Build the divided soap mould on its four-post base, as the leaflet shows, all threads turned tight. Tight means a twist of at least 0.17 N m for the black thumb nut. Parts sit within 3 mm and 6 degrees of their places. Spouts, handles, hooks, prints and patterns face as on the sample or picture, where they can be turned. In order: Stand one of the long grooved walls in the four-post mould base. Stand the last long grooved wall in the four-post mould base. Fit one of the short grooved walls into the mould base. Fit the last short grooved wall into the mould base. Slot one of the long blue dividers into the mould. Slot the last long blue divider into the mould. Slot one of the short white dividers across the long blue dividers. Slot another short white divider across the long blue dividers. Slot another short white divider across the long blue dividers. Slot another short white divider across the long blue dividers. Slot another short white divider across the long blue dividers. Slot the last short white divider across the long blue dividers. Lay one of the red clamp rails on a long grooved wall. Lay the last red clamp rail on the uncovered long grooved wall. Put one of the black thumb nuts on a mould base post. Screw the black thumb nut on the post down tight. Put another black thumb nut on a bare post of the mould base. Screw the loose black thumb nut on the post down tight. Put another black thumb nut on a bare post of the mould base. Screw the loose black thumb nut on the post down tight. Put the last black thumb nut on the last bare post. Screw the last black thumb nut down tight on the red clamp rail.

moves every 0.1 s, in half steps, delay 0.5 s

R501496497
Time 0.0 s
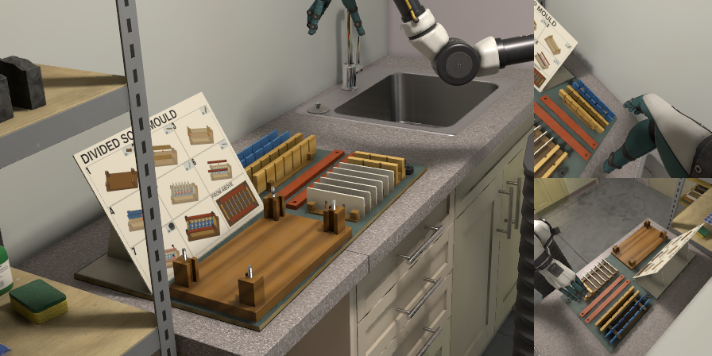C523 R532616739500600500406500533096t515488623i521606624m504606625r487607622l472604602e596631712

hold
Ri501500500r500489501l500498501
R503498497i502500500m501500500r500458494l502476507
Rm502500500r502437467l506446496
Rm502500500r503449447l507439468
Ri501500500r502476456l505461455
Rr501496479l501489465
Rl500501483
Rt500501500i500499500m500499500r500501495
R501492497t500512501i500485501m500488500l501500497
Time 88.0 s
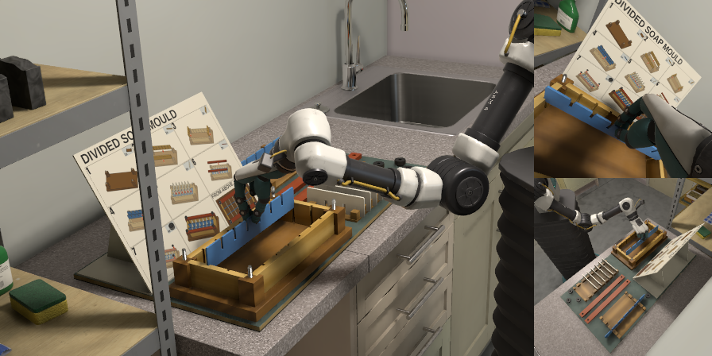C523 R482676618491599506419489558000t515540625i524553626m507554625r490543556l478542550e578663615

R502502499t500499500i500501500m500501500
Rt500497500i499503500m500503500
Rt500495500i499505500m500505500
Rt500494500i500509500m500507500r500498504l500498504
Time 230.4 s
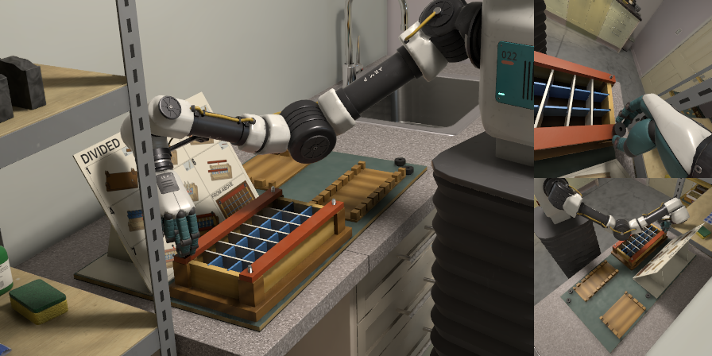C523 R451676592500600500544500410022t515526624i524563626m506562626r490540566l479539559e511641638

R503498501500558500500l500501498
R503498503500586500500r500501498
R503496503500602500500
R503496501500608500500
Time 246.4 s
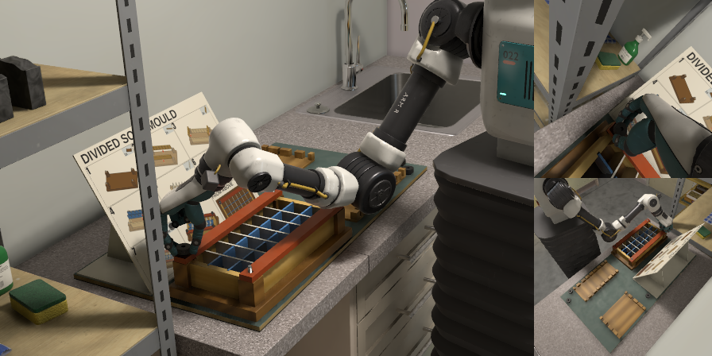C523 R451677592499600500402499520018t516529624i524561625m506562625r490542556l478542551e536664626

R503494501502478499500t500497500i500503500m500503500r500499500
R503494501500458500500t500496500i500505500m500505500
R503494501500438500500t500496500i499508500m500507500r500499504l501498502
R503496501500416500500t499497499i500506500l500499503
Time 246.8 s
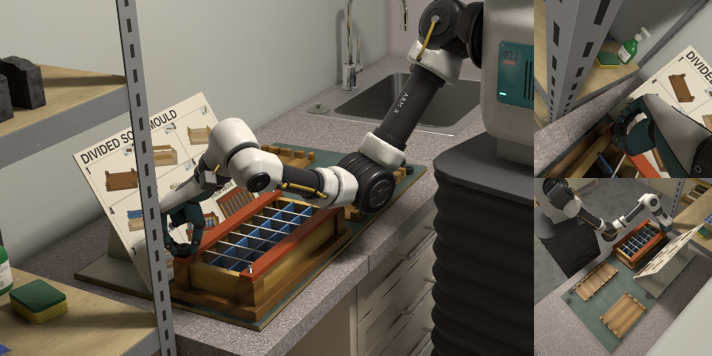C523 R451677592500600500402500521018t516528625i524561625m506562626r490543556l478542551e536664626

R504496498500398500500t499500499i500503500r500499507l501498506
R504498498499388498500l500499504
R504496498497386499500r500500504
R504496498497390499500r500500502l500500502
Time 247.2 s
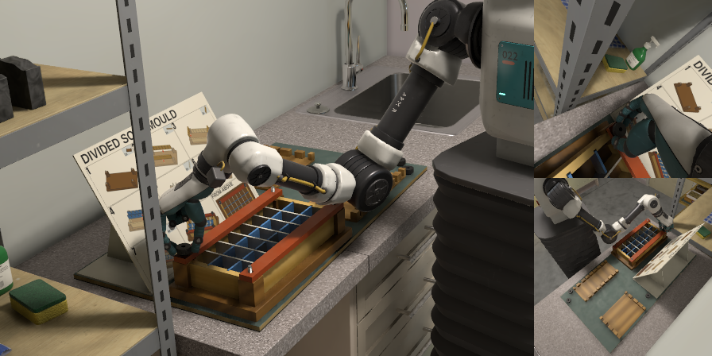C523 R451676592500600500400500500026t516524625i524565625m506566626r490542556l478542551e535664629

R504494498497390499500r500500502
R503494497497392499500
R501494497497392499500l500500501
R503496497497398499500t500504500i500495500m500494499
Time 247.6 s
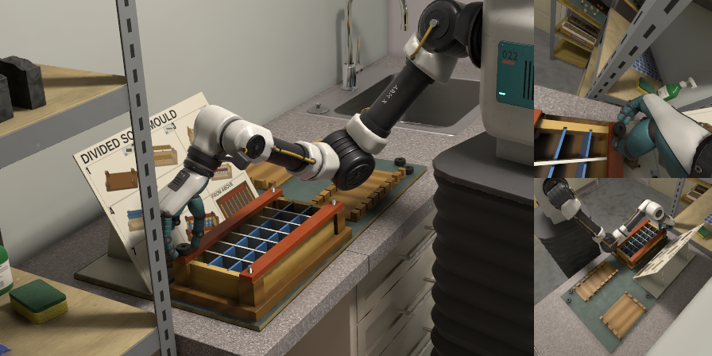C523 R451676593500600501424501436032t515523624i524570625m506570626r490540563l478540557e529661648

R504496498498410501500
R504496498500434500500i500495500m500494500l501500501
R504494500500466500500t500503500i500495500m500495500
Ri500495500m500495500
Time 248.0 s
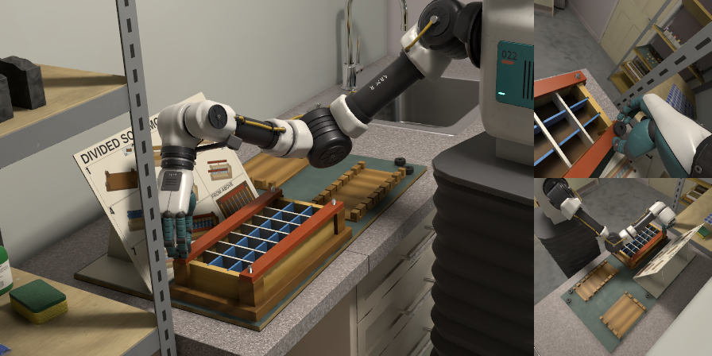C523 R451676592500600501489501401032t515523624i524570625m506570626r490540566l478540558e519651654

Rt500499500i500495500m500495500
Rt500502499i499499499m500498499
Rt501506499i499498499m500497498r500500498l500500498
R503498503503504501500t501514497i499495498m500495497r500500497
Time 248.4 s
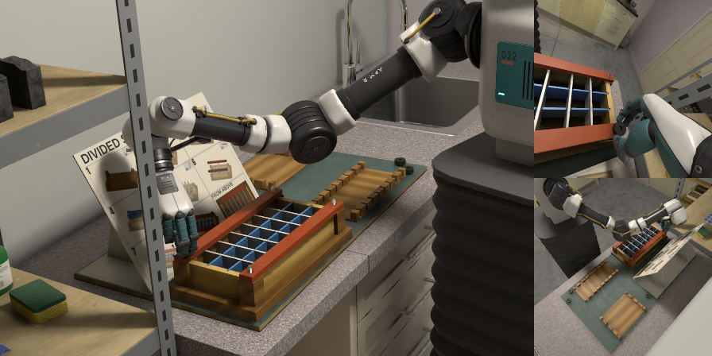C523 R451676592500600500540500408023t515527624i524565625m506565625r490540566l478539559e511642639

R503496503500510500500t502520495i499490497m499491496l500500497
R505498502500524500500t502521493i498489496m499489495r500500497
R504498500500542500500t502521493i498488496m499487495r500500497l501501498
R504500500501564502500l501501498
R503502501500582500500r500500497l501501498
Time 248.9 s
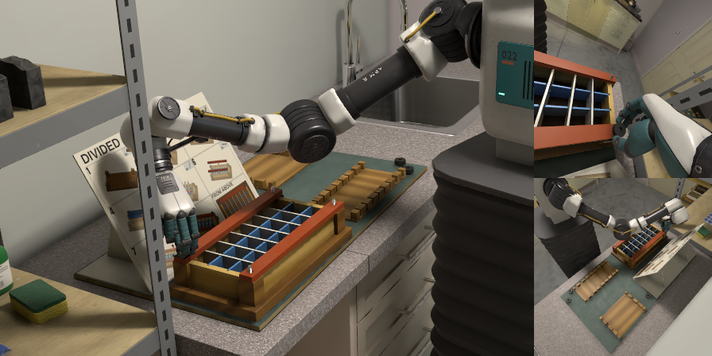C523 R451676592500600500545500411021t515526624i524563625m506562626r490540565l479539559e511641638

R503502501500592500500l500500498
R503504501500594500500
R502504499500584500500t505520494r500501497l500500498
R502504499500572500500
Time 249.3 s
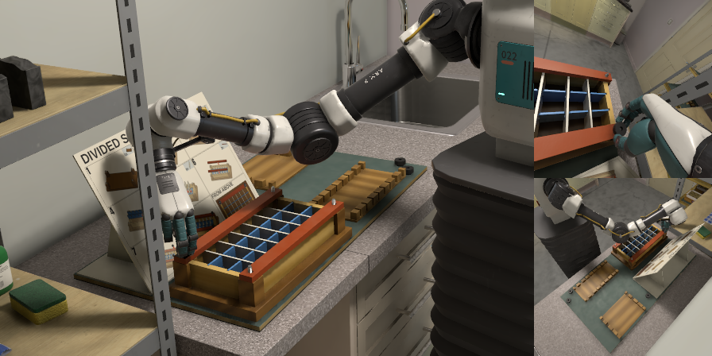C523 R451676592500600500534500406018t514529624i524562625m506562625r490540562l479540556e513644643

R502502499500546500500
R501502502501520502500t508521494r500501499l500501499
hold
R501502502502502499500t510521493r499502499l500501499
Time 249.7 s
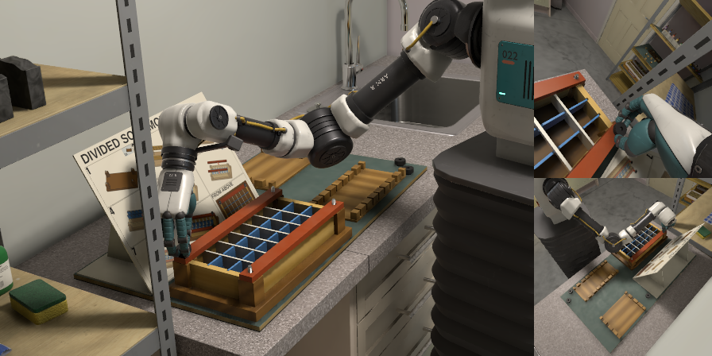C523 R451676592500600500471500404017t513530624i525561625m506562625r490540559l479540554e520652655

hold
hold
R501498502t505512497i498494498m500493497
R501494502t500501500i500499500m500499500r500499500
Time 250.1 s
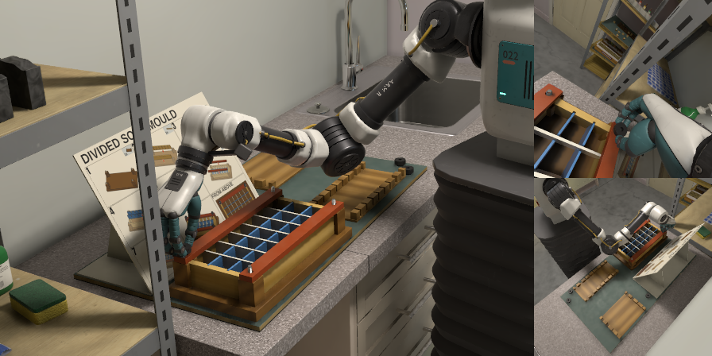C523 R451676592500600499441500419016t510529624i524560625m506562625r490541557l479541552e525656655

R501494502502494499500t500498500i500502500m500502500
R501496502500484500500t500496500i500504500m500503500
R501496502501468502500t501494500i500507500m500506499r500500502l500499501
R502496499501452502500t503495500i499508500m500506499r500500502l500500503
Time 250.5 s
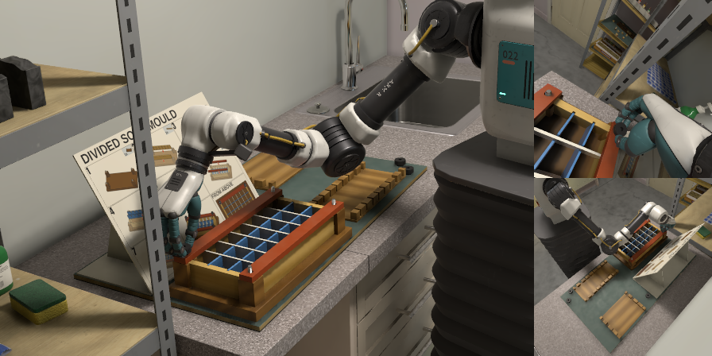C523 R451676592500600500440500420016t512530624i525560625m506562625r490543556l478542551e525656655

R502496499500432500500t503498501i499507500m500504500r500499506l500499504
R504496498499416498500t503501500i499502500r500499504l501497504
R503494497500410500500l501498505
R503494497500410500500t501506500i500496500m500495500r500499505l501499505
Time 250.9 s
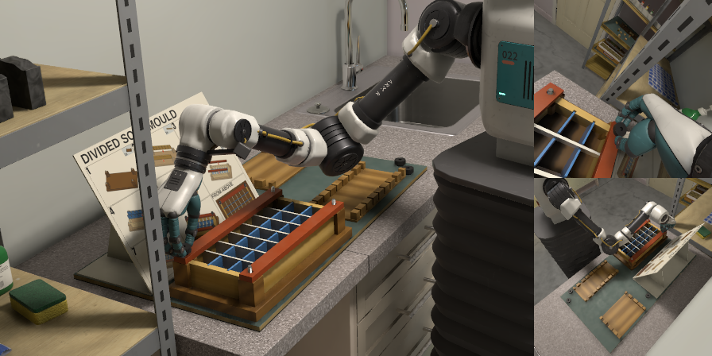C523 R451676592501600500444500417022t511527624i525563625m506565626r490542556l478542551e524655655

R504496498500422500500t501505500i500496500
R504496498500438500500i500496500m500495500
R504496500500464500500t500501500i500496500m500495500
Rt499499500i500496500m500495500
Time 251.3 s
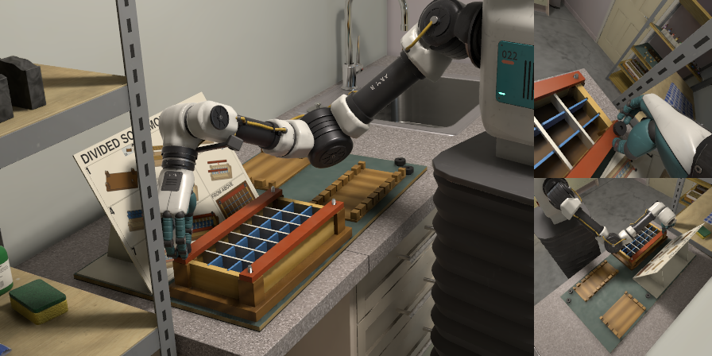C523 R451676593500600501477501403033t514523624i524571625m506570625r490541560l478541554e518650653

Ri500496500m500495500
Ri500495500m500500499
Ri500495500
R503498501500504500500t500503500i499499500m500497499
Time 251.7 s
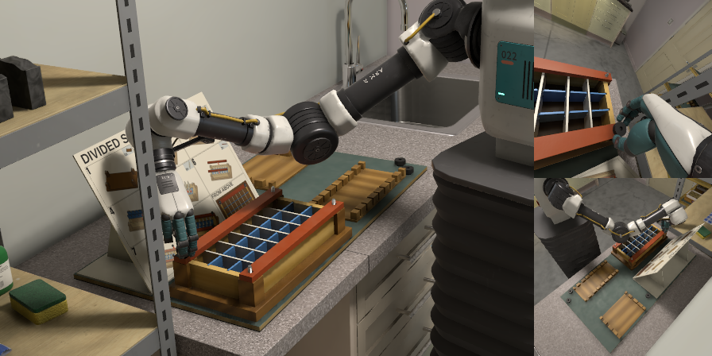C523 R451676592500600501539500408023t516528624i524566625m506565625r490540566l479539560e511642640

R503496501500508500500t500510498i499497499m500493498r500501499l500500498
R503498503501520502500t501514497i499495498m500492498r500500497l501500497
R503498501501540502500t501516496i499493498m500491497
R503500501501566502500t501517495i498492497m500490496r500500497l501501497
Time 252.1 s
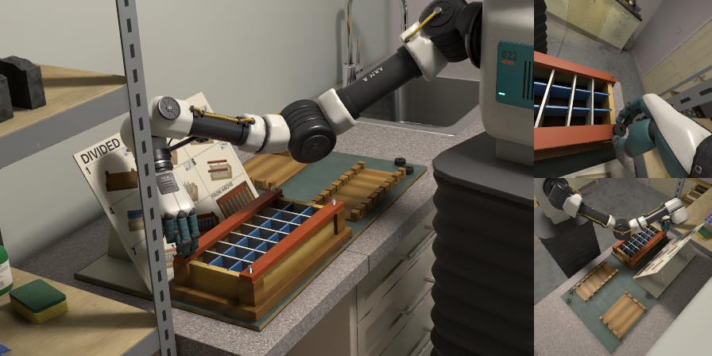C523 R451676592501600500545500410021t515526624i524562626m506563626r490540566l479539560e511641638

R503502501500592500500t503519494i498492497m499488495r500500497
R501502502498602501500t505522493i498491496m499486494l500500498
R500502500498596501500t508521493r500500497l500500498
R498502501500572500500t510521493l500500498
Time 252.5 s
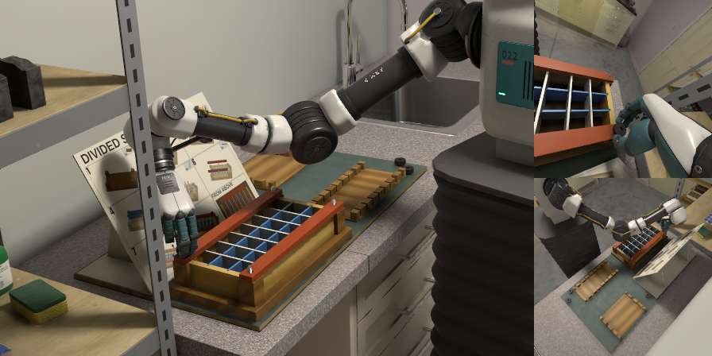C523 R451676592500600501536501407019t515528624i524561625m506562626r490540564l479539558e511642640

R498502501500540500500t513520493r500501497l500501498
hold
Rt516521493m498485493r500501498l500501498
hold
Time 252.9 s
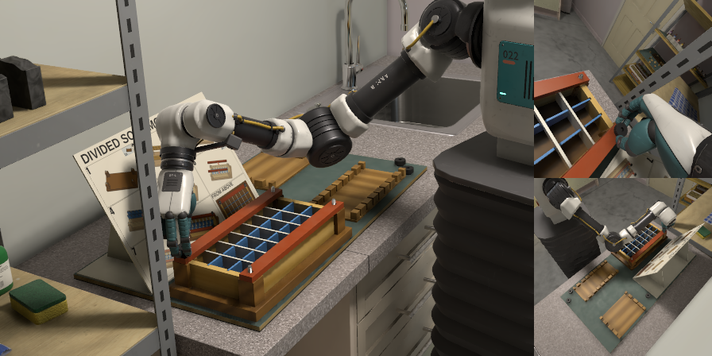C523 R452676592500600500476500403016t509530624i524559624m507563626r490540561l479540555e519650653

Rt514517495i498494498m499488495r500501499
R499498503t505507499i499498500m500495499l500500501
R499496503t499499500i500501500m501501500r500500501
R499494503t499497500i500503500m500503500r500499501
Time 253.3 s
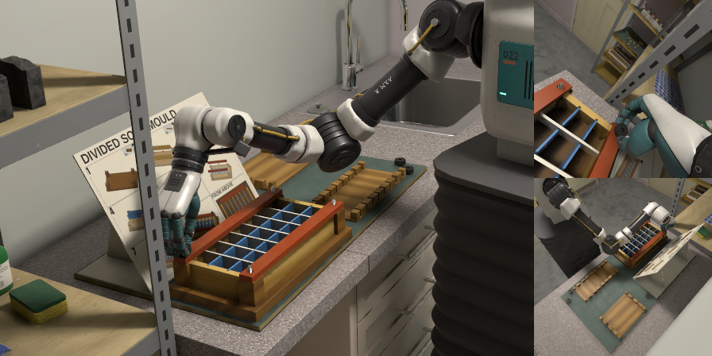C523 R451677592500600499454500411016t507530623i524559624m507563626r490541558l478541553e523654656

R499492503t500495500i500505500m500504500
R501488502t504490500i500511500m500510499r500499503l500500502
R502482499t506494501i500512500m499508500r500498503l500500503
R504466498t506497501i499508501r500500505l501498505
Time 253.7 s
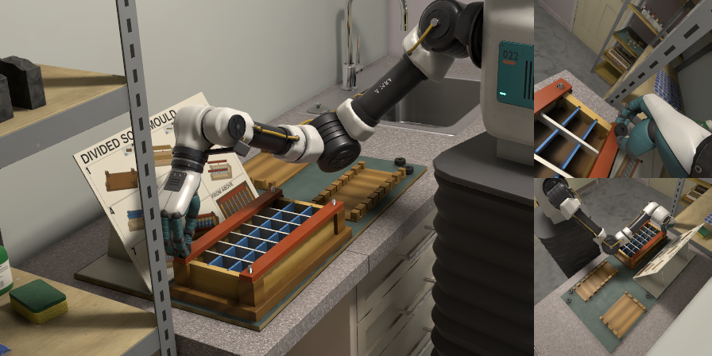C523 R451676592501600499454500411017t508529623i525560625m507563626r490542557l478541552e523654656

R504450498t504500501i499502501m499501500r500500504
R504448498r500501503l500500502
R504460498t502500500r500500502l500500502
R502478499r500500502
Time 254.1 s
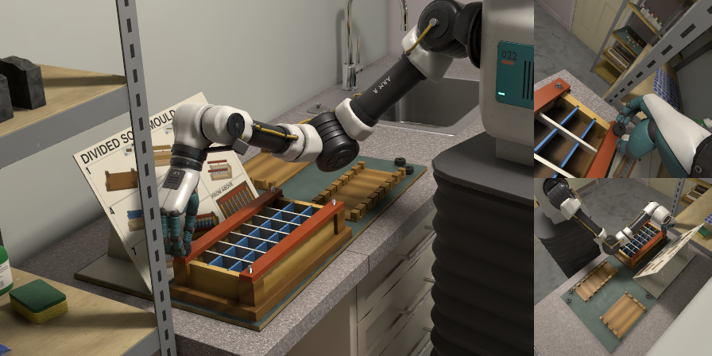C523 R451675592501600500453500412033t509522623i525568625m507571625r490540559l478541554e523654656

R502488499
hold
hold
hold
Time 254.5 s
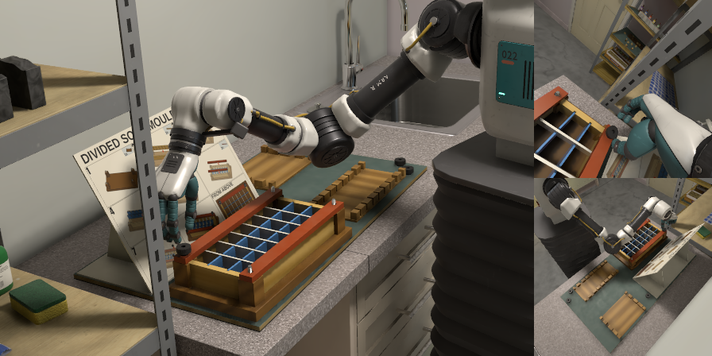C523 R451668592500600500453500412038t514521624i524573626m506573625r490540564l479539558e520651656

hold
hold
R504496498
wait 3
B498499498
B490498492
B479495483
B467493473
B457490464
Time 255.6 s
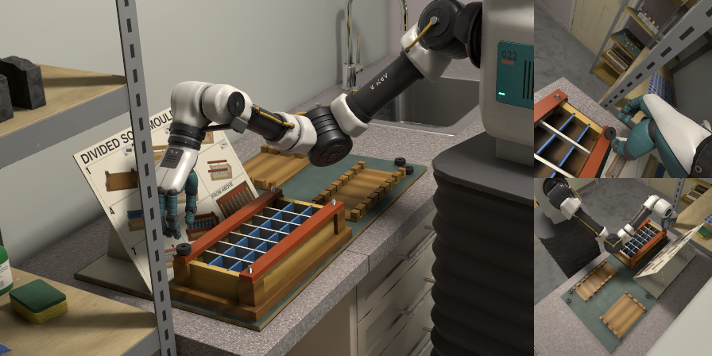C523 R451665592501600500453500412037t515521624i524573626m506573625r490540566l478539559e520650656

B448489458
B445488455
B444489454
B446489454
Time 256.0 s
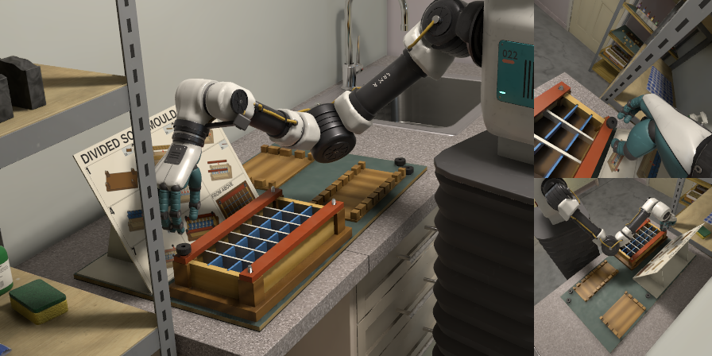C523 R452666598501600500451501413037t515521624i524573626m506573625r490540566l478539559e523650662

B450490458
B457491464
B466492472
B477494481
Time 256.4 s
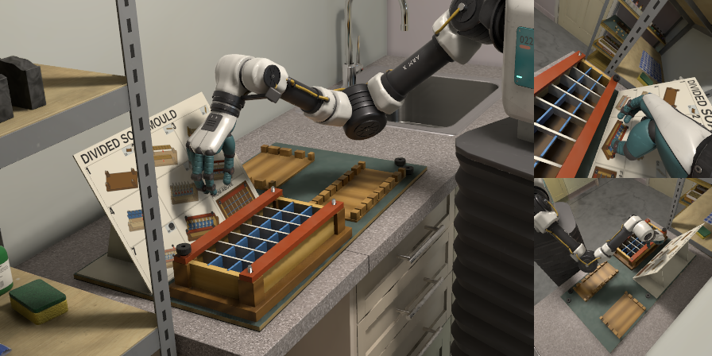C523 R467665641500600500440500420037t515521624i524573626m506573625r490540566l478539559e542650690

R495502494502500499500 B489497491
hold
hold
hold
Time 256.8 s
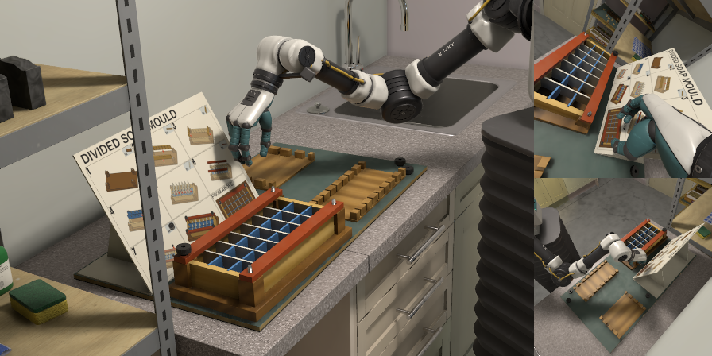C523 R482665671500600499432500427037t515521624i524573626m506573625r490540566l478539559e565651714

R503496503
hold
hold
hold
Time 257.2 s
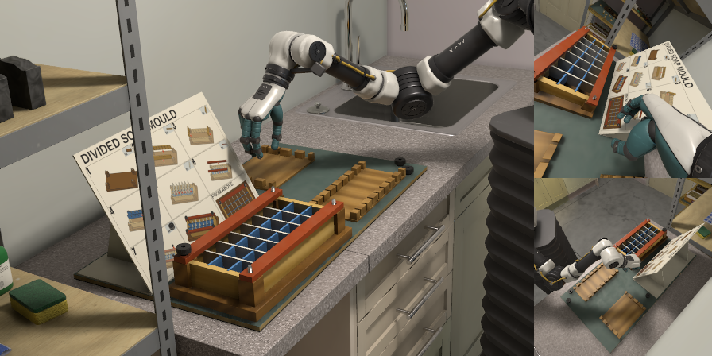C523 R488665681500600500429500430037t515521624i524573626m506573625r490540566l478539559e572651720

hold
hold
hold
R503500512500502500500
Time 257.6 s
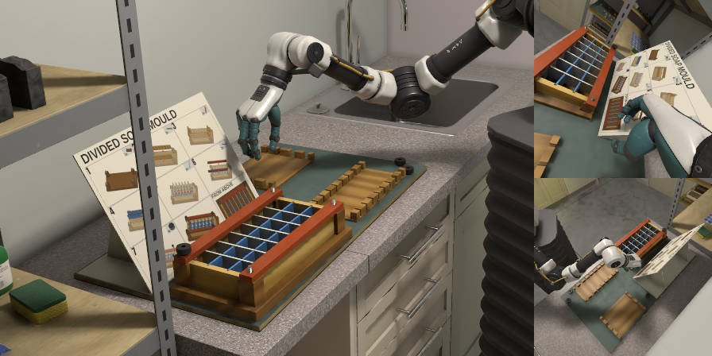C523 R487666680501600500429500429037t515521624i524573626m506573625r490540566l478539559e572651721

R502506528500506500500
R501514555500512500500
R496522574500518500500
R486532585500524500500
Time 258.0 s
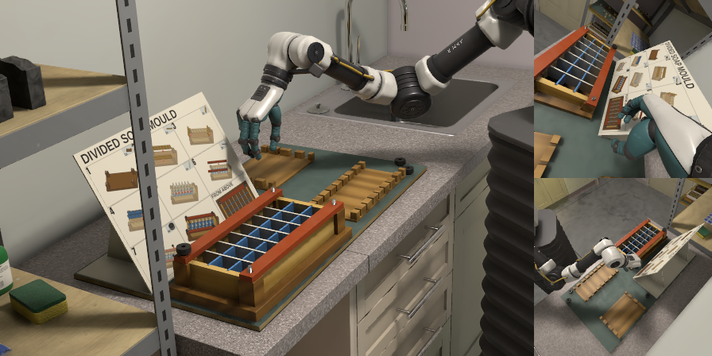C523 R487666681501600500429500430037t515521624i524573626m506573625r490540566l478539559e572651721

R471538581501528502500
R448540565501532502500
R431542547501534502500
R416542518501534502500
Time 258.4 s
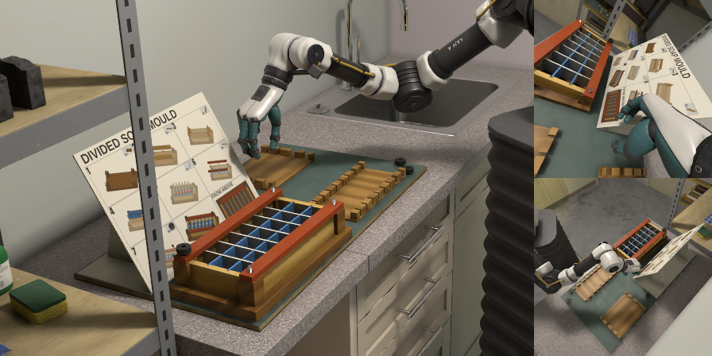C523 R487668688501600500425501434037t515521624i524573626m506573625r490540566l478539559e573649727

R411540498501532502500
R420536483500530500500
R438530480503524501500
R466522483503516501500
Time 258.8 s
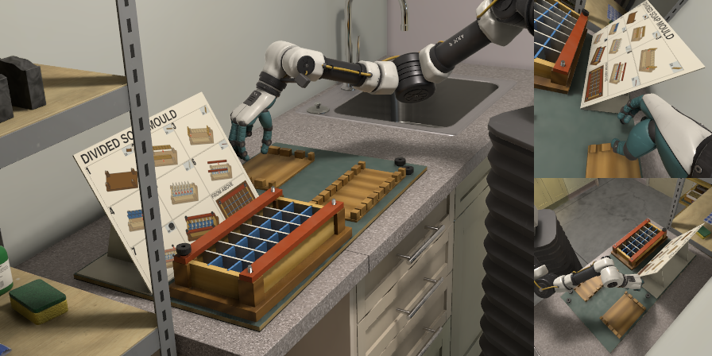C523 R479676704500600500413500450037t515521624i524573626m506573625r490540566l478539559e576646734

R489516490
R500506496
R503500497501502502500
R503496497
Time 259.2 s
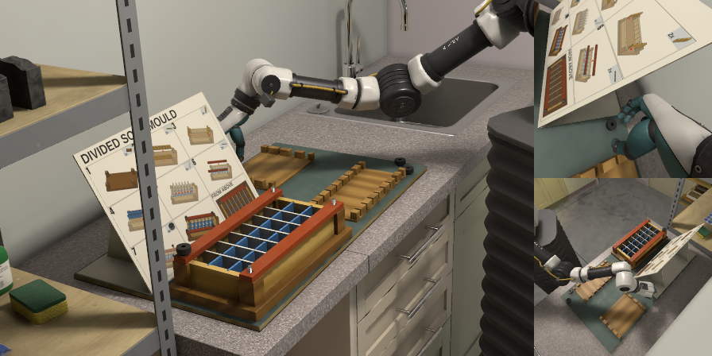C523 R462685704501600499405501470037t515521624i524573626m506573625r490540566l478539559e565647715

hold
hold
R504504498
R504516498
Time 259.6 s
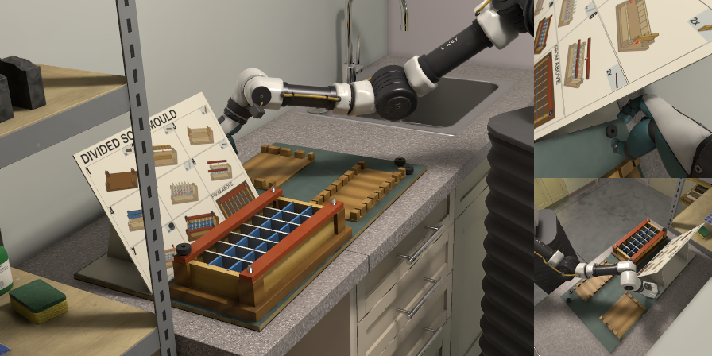C523 R459689703501600500403500475037t515521624i524573626m506573625r490540566l478539559e562646708

R503528497
R503532497t500504500i500494500m500495500
R503528497
R504518498t500504500i500493500m500495500
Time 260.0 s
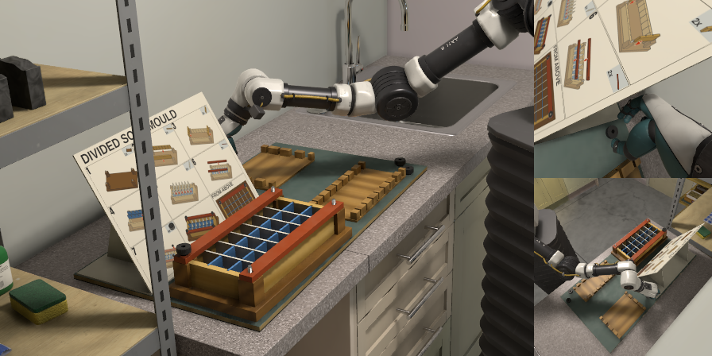C523 R459689702500600500403500476037t515521624i524573626m506573625r490540566l478539559e562646707

R504506498t500504500i500493500m500495500
Rt500504500i500494500m500495500
R504500500500498500500t500504500i500493499m500495500
Rt500504500i500493499m500495500
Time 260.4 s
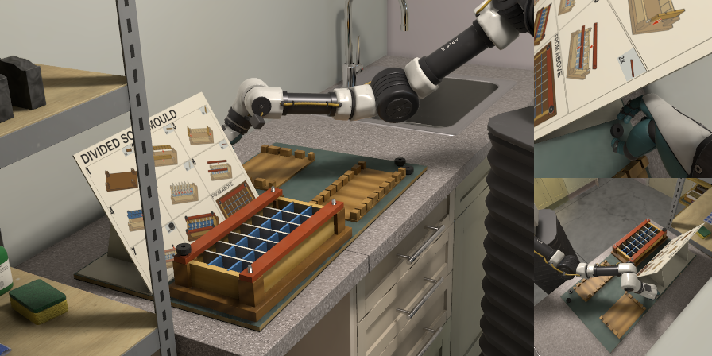C523 R459695702500600500403500476033t515522624i524570626m506571625r490540566l478539559e562647706

Rt500499500i500499500m500495500
Rt500504499i499498499m500499499
Rt501511497i498496498m500497498r500501498l501500498
R504492498t502515496i499494498m500496497r500500497
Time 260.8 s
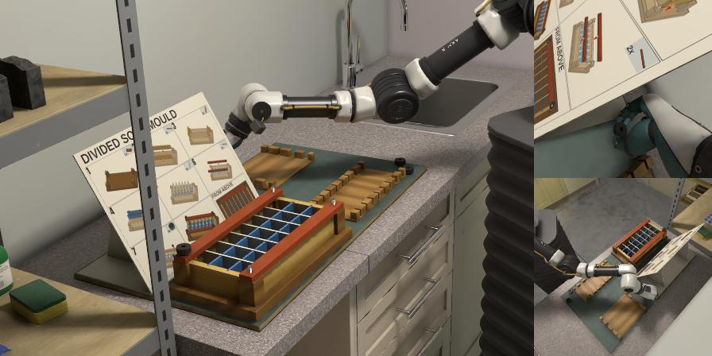C523 R459697702500600500403500476022t515527624i524562626m506565625r490540566l478539559e562647705

R504482498l501500497
R513470505500494500500t501512497i499493498m500495498r500500497
R531466515500484500500r500500497l500500498
R548464520500472500500l500500498
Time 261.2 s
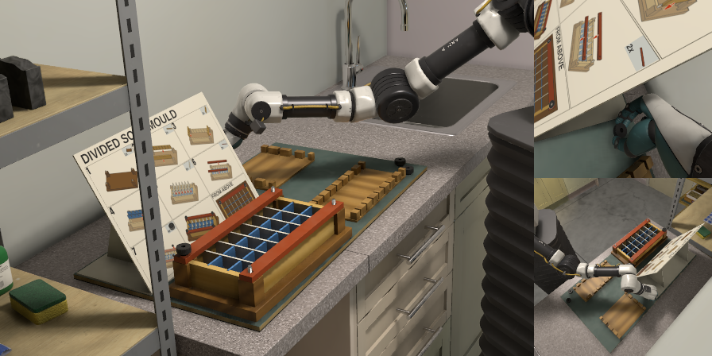C523 R459697702500600500403500475020t515526624i524560625m506562626r490540566l478539559e562647705

R564460520500466500500t502512497m499494498r500500497l500500498
R570458510500462500500t502514497i499492498m499493498l500501498
R570460499500460500500t502516496i498491497m500492497r499501497l500501498
R566460486500460500500t502517495m500492497l500501498
